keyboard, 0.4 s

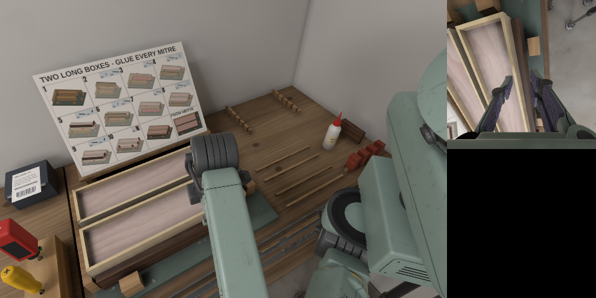R -41 534 318, -9 98 18, 33 20 -92, 34. Base. Camera 693, -1 71 70, 100 1 0

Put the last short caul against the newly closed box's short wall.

> d73 r13 w57 k1 e11
